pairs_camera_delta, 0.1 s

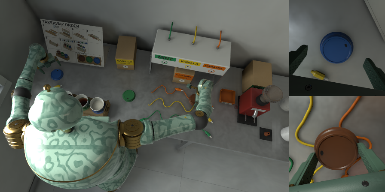R 351 21 1314, -2 37 93, 21 -91 36, 79. L -649 -196 1355, -3 37 93, 84 -50 22, 110. Base. Camera 1277, 1 -37 -93

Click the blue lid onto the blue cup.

R: position x=+0 y=+0 z=-1 rotation rx=-0.1 ry=+0.0 rz=+0.0 grip=-2 | L: position x=+0 y=+0 z=+0 | base forward=+0 left=+0 turn_left=+0.0
